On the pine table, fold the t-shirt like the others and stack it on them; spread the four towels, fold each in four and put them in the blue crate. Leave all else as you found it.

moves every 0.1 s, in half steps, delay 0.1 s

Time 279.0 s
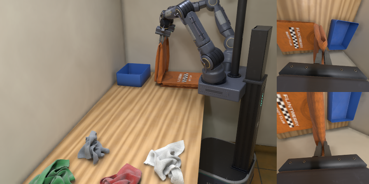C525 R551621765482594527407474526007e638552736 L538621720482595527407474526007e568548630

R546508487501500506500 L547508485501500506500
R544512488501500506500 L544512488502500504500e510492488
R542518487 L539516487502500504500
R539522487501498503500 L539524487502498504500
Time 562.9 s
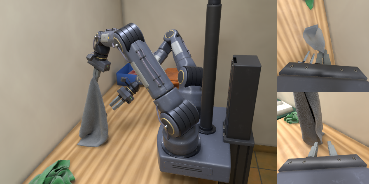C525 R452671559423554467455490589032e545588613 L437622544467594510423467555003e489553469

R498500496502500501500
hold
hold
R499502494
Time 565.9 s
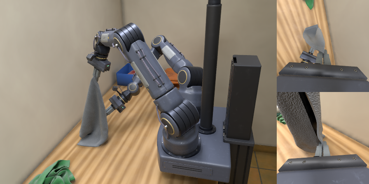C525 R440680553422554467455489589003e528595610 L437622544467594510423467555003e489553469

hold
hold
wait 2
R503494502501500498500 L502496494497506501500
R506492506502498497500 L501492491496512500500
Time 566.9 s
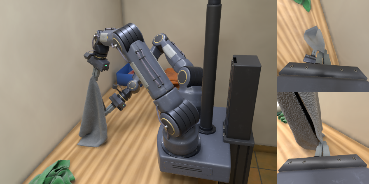C525 R441677555426557465452490587003e532590610 L436620542469594510433470568003e488552466

R510478511503492492500 L499486480486538500500
R510478511503492492500 L497486479487538501500
R511476509503492492500 L500486478488538500500
R510474506503494492500 L498486477488538500500
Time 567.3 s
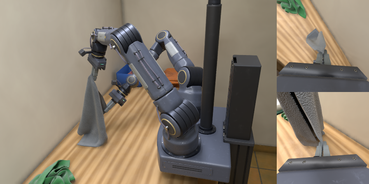C525 R443673558431562463447491584003e536586609 L436618539471595509454477586003e487552462

R509474504503494492500 L496488476487538499500
R507474504503492492500 L497488475486538500500
R508472503503492492500 L497488475487536501500
R507472500504492493500 L498488473488536500500e488502478
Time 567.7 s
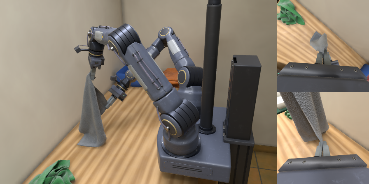C525 R444668560436566461443493582003e539581608 L435615534474596508479486597003e485552459

R507470497505492492500 L498488473488538500500
R507470497505490492500 L497488472488538500500
R508468495506490490500 L498488470491538499500
R507468493509488489500 L500486471492538497500
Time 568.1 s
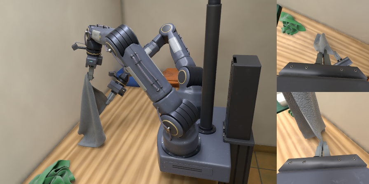C525 R446662560444572460437494577003e540576605 L434613529476597507508495600003e484552454

R506466490510488488500 L500486467492538497500
R505466492510488488500 L501486465489540498500
R506464490509488489500 L502486463491538499500
R506460490509488489500 L500486462491538499500
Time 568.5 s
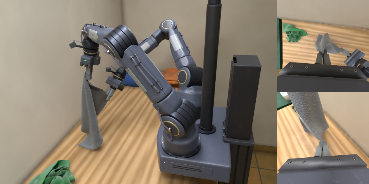C525 R446656558452579461431494572003e539569600 L434611523479598507532500595003e483551449

R508460488509488489500 L500488462492538497500
R506460487510488488500 L500488462491540496500
R507460485510488488500 L503490462489538498500
R506460487509488489500 L503490462491538499500
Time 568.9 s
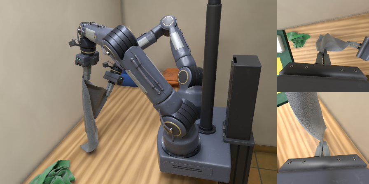C525 R448647556462585463425495566003e538564595 L434608516483598506557504582003e483550443

R506460487509488489500 L502490463491538499500
R506458487509488489500 L502492463492540497500
R508458488510488488500 L501494465492538497500
R506458490512488489500 L503494466492538497500
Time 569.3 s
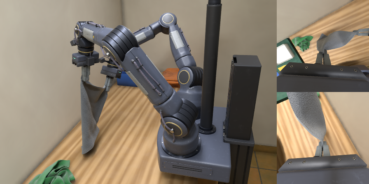C525 R449639554472590466419497559003e537560591 L434607508486599505577508564003e484550438

R506456490514486490500 L503496469493540496500
R508456491515486491500 L502498471495540497500
R508456491515486491500 L504498472496538495500e492508478
R508456491517486492500 L505498470496538495500
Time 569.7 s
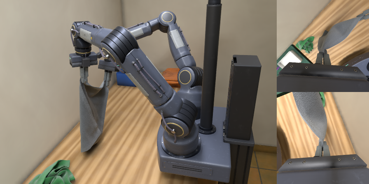C525 R450631552482594473414498551003e535557587 L434607502489599504591508540003e483550434

R506454490517486492500 L504498472496540495500
R506454490517486492500 L504498472496540495500
R506454490515488491500 L504498472496538495500
R508452491517488492500 L503498473496538495500
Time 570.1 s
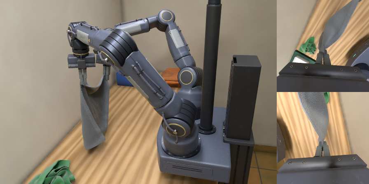C525 R451622551489598483409498542003e531555582 L434606497494600503599505513003e483551430

R508452491517486492500 L503498473496540495500
R508452491517486492500 L505498474495538497500
R505456492514488493500 L505498477495534497500
R504462493512490493500 L503498481495530497500
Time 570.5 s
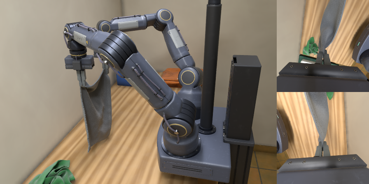C525 R452612549496600494406499534003e528554578 L434606492498600502599503486003e483552428

R504472493508492495500 L503498485498524496500
R503480495507494497500 L502498489499516497500
R504488498 L504498493500508500500
hold
